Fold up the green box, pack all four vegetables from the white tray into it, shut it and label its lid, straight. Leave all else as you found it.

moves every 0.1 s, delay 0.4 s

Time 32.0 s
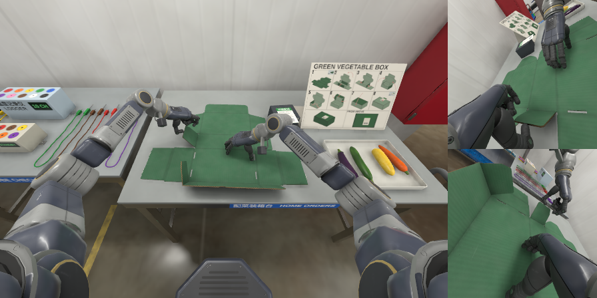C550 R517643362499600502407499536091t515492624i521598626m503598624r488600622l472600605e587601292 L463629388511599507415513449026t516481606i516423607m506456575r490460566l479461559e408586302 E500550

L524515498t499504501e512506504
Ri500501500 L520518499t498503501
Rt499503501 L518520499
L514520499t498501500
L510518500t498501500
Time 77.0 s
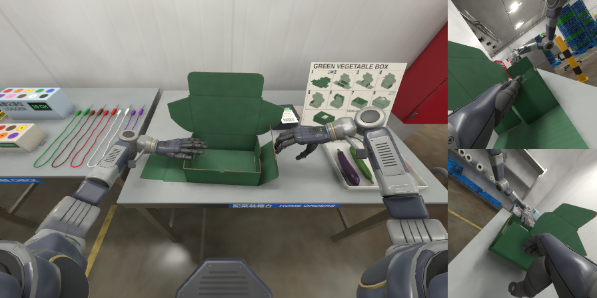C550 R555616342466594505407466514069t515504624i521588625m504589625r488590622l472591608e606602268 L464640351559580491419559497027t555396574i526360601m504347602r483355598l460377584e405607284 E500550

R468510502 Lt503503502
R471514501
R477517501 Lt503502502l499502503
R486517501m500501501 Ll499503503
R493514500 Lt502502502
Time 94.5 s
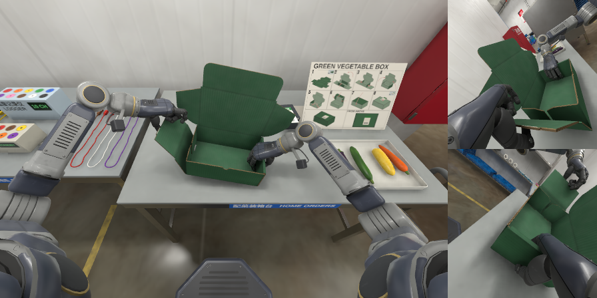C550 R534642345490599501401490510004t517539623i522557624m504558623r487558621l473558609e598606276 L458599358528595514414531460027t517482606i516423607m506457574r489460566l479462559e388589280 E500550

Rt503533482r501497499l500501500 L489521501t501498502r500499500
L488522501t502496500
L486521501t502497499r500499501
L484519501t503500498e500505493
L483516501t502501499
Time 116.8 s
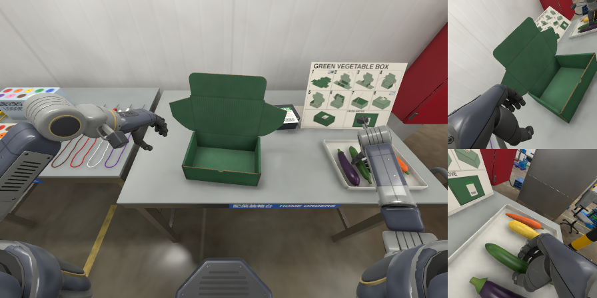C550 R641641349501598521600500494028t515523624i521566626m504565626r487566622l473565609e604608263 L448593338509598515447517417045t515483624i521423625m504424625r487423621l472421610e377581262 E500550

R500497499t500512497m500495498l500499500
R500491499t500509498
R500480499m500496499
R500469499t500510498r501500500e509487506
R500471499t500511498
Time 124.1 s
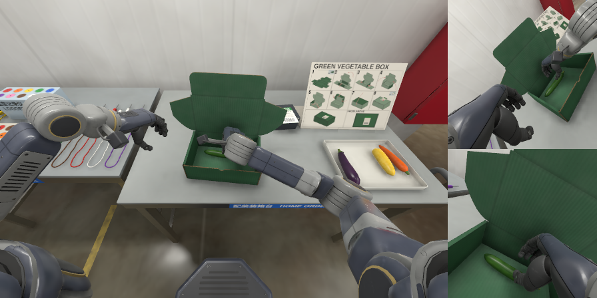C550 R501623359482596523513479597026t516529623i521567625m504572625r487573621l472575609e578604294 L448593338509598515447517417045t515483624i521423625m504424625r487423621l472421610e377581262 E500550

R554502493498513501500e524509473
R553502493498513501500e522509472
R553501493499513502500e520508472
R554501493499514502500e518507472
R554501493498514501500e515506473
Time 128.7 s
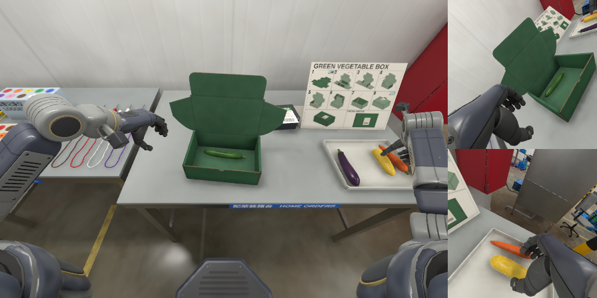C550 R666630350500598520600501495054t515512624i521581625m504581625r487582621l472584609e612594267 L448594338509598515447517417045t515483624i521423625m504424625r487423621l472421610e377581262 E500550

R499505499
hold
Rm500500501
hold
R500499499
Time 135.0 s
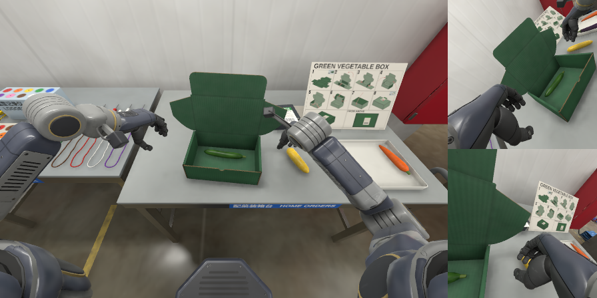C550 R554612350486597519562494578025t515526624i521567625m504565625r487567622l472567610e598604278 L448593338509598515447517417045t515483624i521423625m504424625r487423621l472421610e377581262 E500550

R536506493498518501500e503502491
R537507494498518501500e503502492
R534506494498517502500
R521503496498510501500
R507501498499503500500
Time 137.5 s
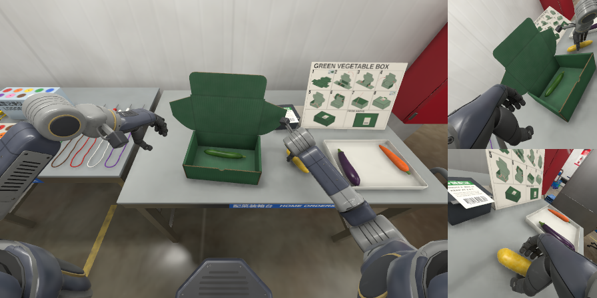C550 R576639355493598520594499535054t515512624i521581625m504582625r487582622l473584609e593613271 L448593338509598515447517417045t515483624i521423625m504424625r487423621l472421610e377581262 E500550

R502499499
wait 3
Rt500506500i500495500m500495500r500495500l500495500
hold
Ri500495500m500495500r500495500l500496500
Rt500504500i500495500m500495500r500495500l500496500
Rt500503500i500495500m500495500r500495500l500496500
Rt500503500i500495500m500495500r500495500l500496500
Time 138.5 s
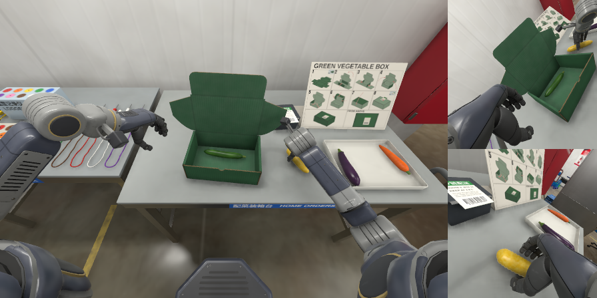C550 R576639355493598520594499535054t515512624i521581625m504581625r487582622l473584609e594613271 L448593338509598515447517417045t515483624i521423625m504424625r487423621l472421610e377581262 E500550

Rt500504500i500495500m500495500r500495500l500496500
Ri500495500m500495500r500495500l500495500
Rt500504500i500501500m500495500r500495500l500495500
Rt500499500m500495500r500495500l500495500
Rt500503500i500497500m500500499r500496500l500494500
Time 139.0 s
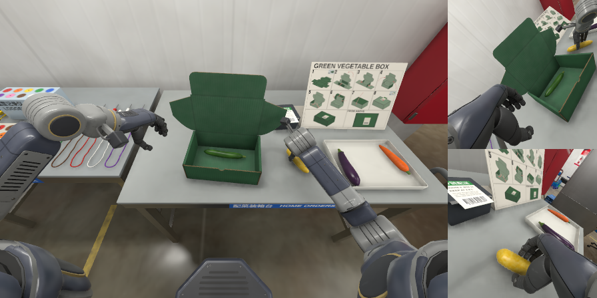C550 R576639355493598520594499535037t515520624i521571625m504572625r488572622l473575609e594613271 L448593338509598515447517417045t515483624i521423625m504424625r487423621l472421610e377581262 E500550

Rt500510498i500493499m500500499
Rt500516496i500491498m500499499
Rm500497499r500498499
R500497499t500514497i499492498m500496499r500497499l500499500
R500491499i499491498
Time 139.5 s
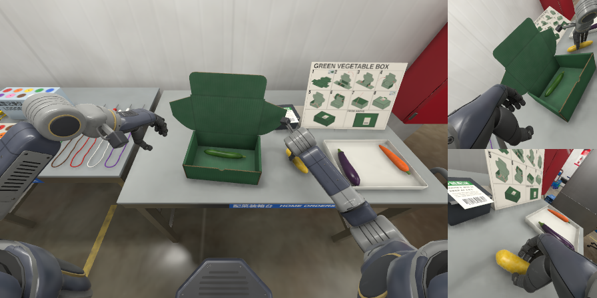C550 R576639355493598520594499535032t516521625i521570625m504567625r487565622l473568609e594613271 L448593338509598515447517417045t515483624i521423625m504424625r487423621l472421610e377581262 E500550

R500481499l500499500e505490509
R500470499t500513497i500491498m500496499l500499500
R500471499
R500485499
hold
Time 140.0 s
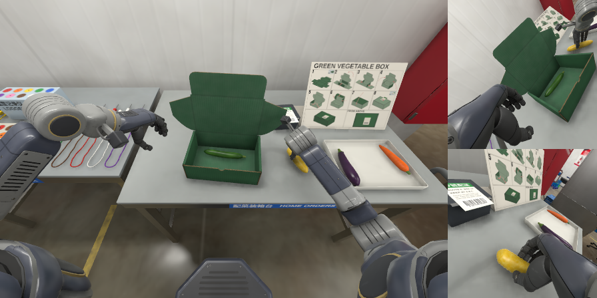C550 R576638355493598520594499535027t516525624i521567625m504567625r487565622l473565609e594612271 L448593338509598515447517417045t515483624i521423625m504424625r487423621l472421610e377581262 E500550

hold
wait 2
R495478498500497502500
R487461496501494503500
R475466492503489501500e502489511
R466481490504484500500e500496504
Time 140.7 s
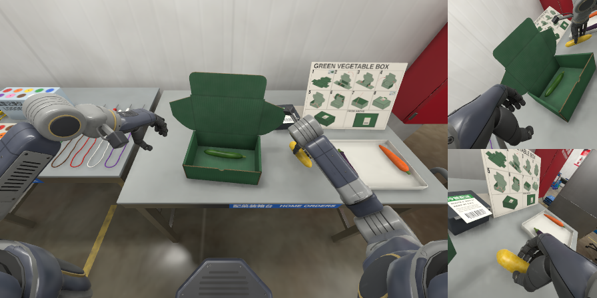C550 R576628355493598520594499535026t516525624i521567625m504566625r487564622l473564609e596608275 L448593338509598515447517417045t515483624i521423625m504424625r487423621l472421610e377581262 E500550

R462488489505483500500e498501501
R461490489505482500500e497503501
R462490489505482500500e497502502
R462490489505482500500e496501503
R462490490506482500500e496501504
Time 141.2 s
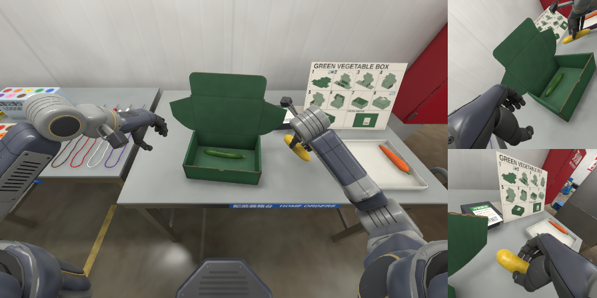C550 R566615353488597522587500549026t515525624i521567625m504566625r487564622l473564609e596605279 L448593338509598515447517417045t515483624i521423625m504424625r487423621l472421610e377581262 E500550

R462490490506483501500e496500505
R462490490505483501500
R461491491504482500500t499514497l500499500
R458494494502482498500
R454498500500482497500e486490523
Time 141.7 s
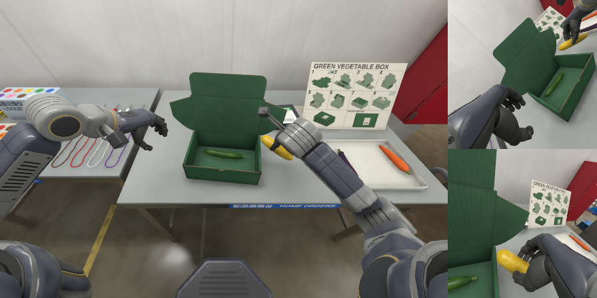C550 R544610348480594526565493575026t515525624i521567625m504566625r487564622l473564609e594606281 L448593338509598515447517417045t515483624i521423625m504424625r487423621l472421610e377581262 E500550

R453504507498483495500e482485527
R453511511495484494500e477485528
R457519511495486494500e476491522
R464527510496489495500e479498513
R478535506499493497500e489508499
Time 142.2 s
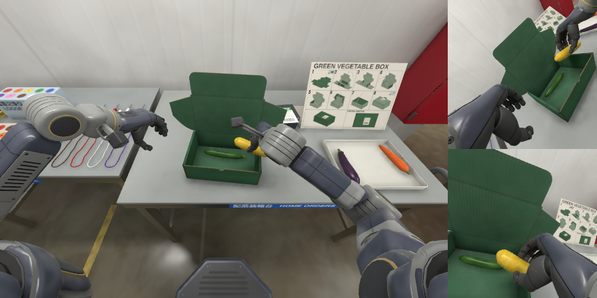C550 R521607345474594523536487592026t515525624i521566625m504566625r487564622l473563609e589603289 L448593338509598515447517417045t515483624i521423625m504424625r487423621l472421610e377581262 E500550

R491541502501497498500e499516488
R500540499502499500500e503518484
R502536499502500500500e504517484
R501530499e502513487
R501523500e501509491
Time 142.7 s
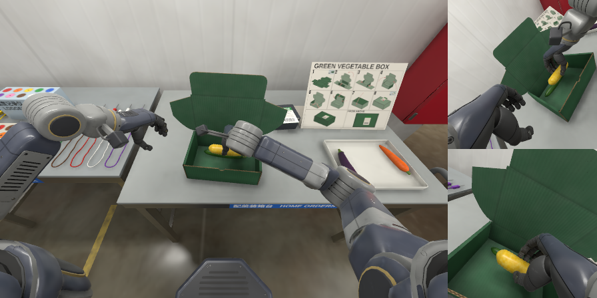C550 R500619350480597511513492599026t515525624i521566625m504566625r487564622l473563609e578600298 L448593338509598515447517417045t515483624i521423625m504424625r487423621l472421610e377581262 E500550

R502512505e501503497
R503503511e500498502
R503503517500501500500e498496505
R503504520e498495506
R503503514
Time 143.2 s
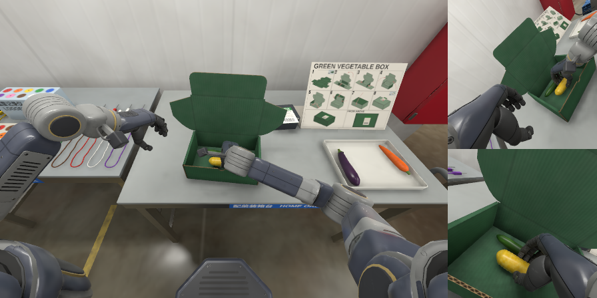C550 R499638351481597513512489599027t515525624i521566625m504566625r487564622l473563609e579608290 L448593338509598515447517417045t515483624i521423625m504424625r487423621l472421610e377581262 E500550

hold
hold
hold
R502504501t500507499i500496499m500499500r500499500
Rt500499500i500499500m500499500r500499500
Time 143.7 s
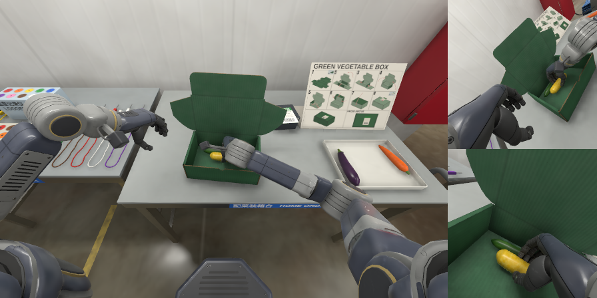C550 R500638358480597513512490599027t515524624i521566625m504565624r487564622l473563609e579606293 L448593339509598515447517417045t515483624i521423625m504424625r487423621l472421610e377581262 E500550

Rt500499500i500502500m500502500r500502500l500502500
Rt500498500i500503500m500504500r500504500l500503500
Rt499498500i500505500m500506500r500505500l500505500
Rt499497500i500505500m500506501r500504500l500504500
Ri500505500m500506501
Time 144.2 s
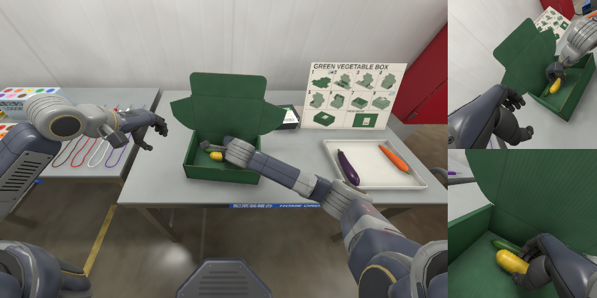C550 R500638358480597513512489599028t516523624i521566625m504565624r487564622l473563609e579606293 L448593339509598515447517417045t515483624i521423625m504424625r487423621l472421610e377581262 E500550

Rt500499500i500505501
Rm499505502
Ri500504501m499505502
R501493499
R501479499i500503500
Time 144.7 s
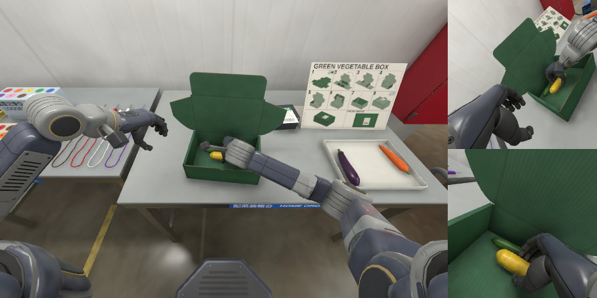C550 R500639358480597513512489599036t515518625i521570625m504569623r487569622l473568609e579606293 L448593339509598515447517417045t515483624i521423625m504424625r487423621l472421610e377581262 E500550

R501464497t500501500i500501500m500501500r500503500l500503500
R501454493i500499500m501499500r500505500l500508500e500481515
R508454490500502500500t500501500r500504500e504481513
R522461488500506500500t500501500e510487505
R537475487499511501500l499501500e516496494
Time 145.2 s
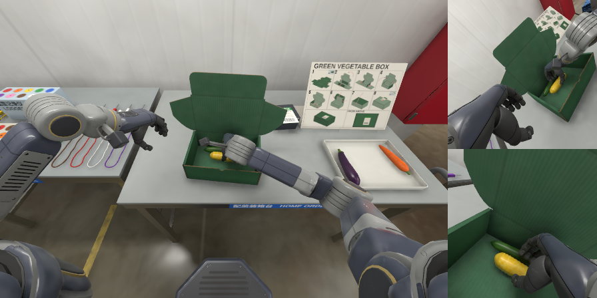C550 R500633358480597513512489599041t515518625i521575626m503574625r487570622l473568609e578605294 L448593338509598515447517417045t515483624i521423625m504424625r487423621l472421610e377581262 E500550

R546490488498514501500e521505485
R551500489499516501500e523510478
R552502490499516501500e523510476
R552502490498517501500e522510475
R552502489498517501500e519509474
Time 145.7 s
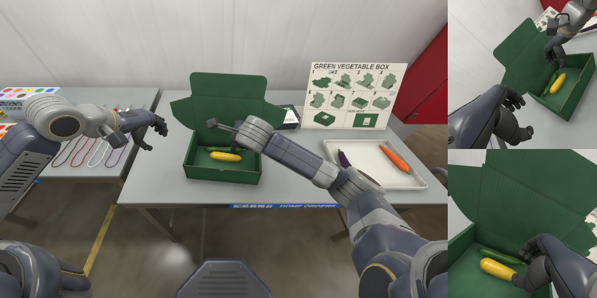C550 R512614353481597515524490597038t515520625i521573626m504573625r487574622l473576609e583598297 L448593338509598515447517417045t515483624i521423625m504424625r487423621l472421610e377581262 E500550

R551502489499517501500e518508474
R551502490499517501500e516507474
R551502490499517501500e514506474
R551502490499518501500e512505475
R550502489498518501500e510505476
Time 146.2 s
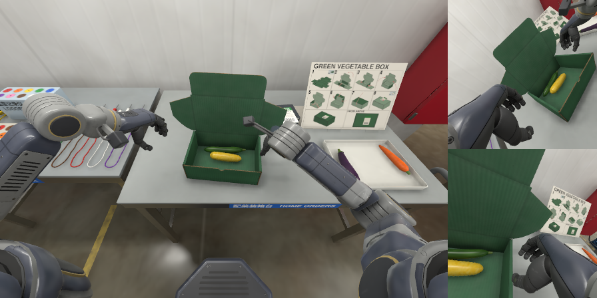C550 R540615347484597518553493584038t515520625i521573626m504573625r487574622l472576609e594603283 L448593338509598515447517417045t515483624i521423625m504424625r487423621l472421610e377581262 E500550

R551501489498517501500e509504477
R551501490499517501500e508503478
R551502490499517501500e507502479
R550502490499517501500e506500481
R550502490499517501500e504500484
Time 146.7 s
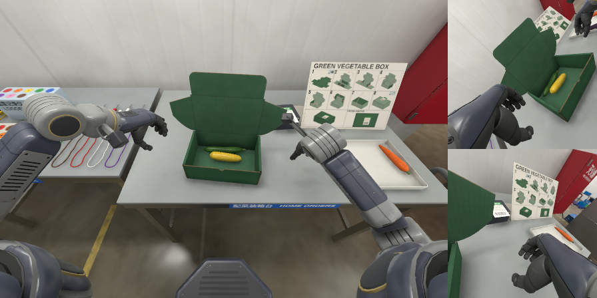C550 R568616341487597521578497562038t515520625i521573626m504573625r487574622l472576609e602607268 L448593339509598515447517417045t515483624i521423625m504424625r487423621l472421610e377581262 E500550

R551501490499517501500e505499486
R551501490498517501500e506497488
R550501490499517501500e505496490
R550502490499516501500e505496492
R551501489499516500500e506495494
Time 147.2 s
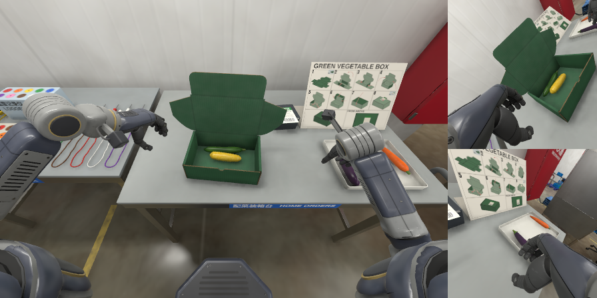C550 R596617336492597522594500534038t515520625i521573626m504573625r487574622l472576609e605608256 L448593339509598515447517417045t515483624i521423625m504424625r487423621l472421610e377581262 E500550

R550501490499516500500e507493496
R538501492499512501500
R518500496
R504499498500501499500
R499499499
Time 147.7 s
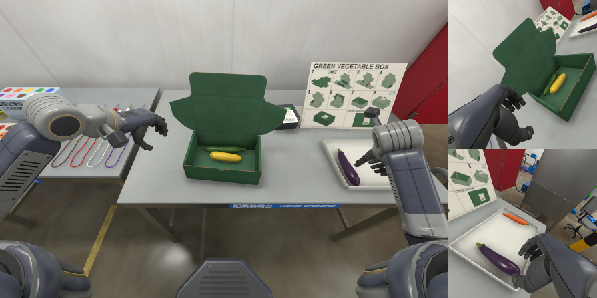C550 R625618330497598521600503503038t515520625i521573626m504573625r487574622l472576609e608606251 L448593339509598515447517417045t515483624i521423625m504424625r487423621l472421610e377581262 E500550

hold
R496504505t500496500i500504500m500504500r500504500l500504500
R491513515500500499500
R487519523500500498500t500497500
R486520524500500498500
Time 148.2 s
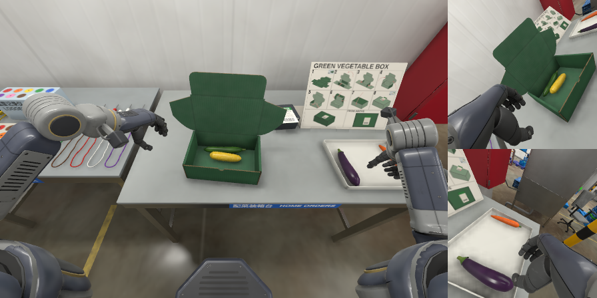C550 R632618329498598521600503495038t515520625i521573626m504573625r487574622l472576609e609605250 L448593339509598515447517417045t515483624i521423625m504424625r487423621l472421610e377581262 E500550

R488520519500500498500e494503512
R492522512e494504506
R496522506e494506501
R498521502e494507497
R499518499
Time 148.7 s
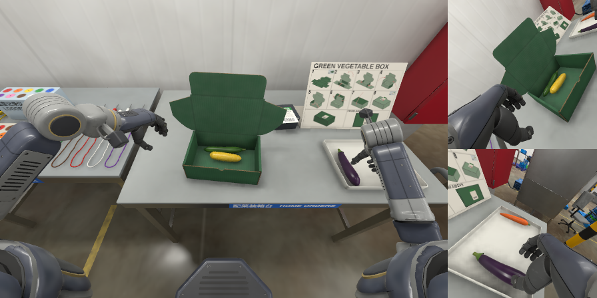C550 R627626339500598521600501495046t515517625i521577626m504577625r487578622l472580609e607606256 L448593339509598515447517417045t515483624i521423625m504424625r487423621l472421610e377581262 E500550

R500514498
R500509499
hold
hold
hold
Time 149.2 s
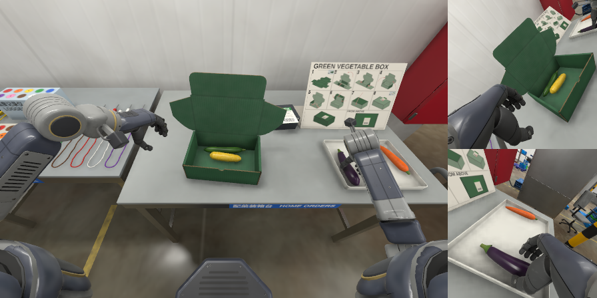C550 R625638341501598521600500496046t515517625i521577626m504577625r487578622l472580609e604610256 L448593338509598515447517417045t515483624i521423625m504424625r487423621l472421610e377581262 E500550

Rt500506500i500494500m500495500r500495500l500496500
hold
Rt500506500i500494500m500495500r500495500l500496500
Rt500499500i500494500m500495500r500495500l500496500
Ri500496500m500499500r500494500l500495500
Rt500506499i500497499r500494500l500493500
Rt501515497i500497499m500499499
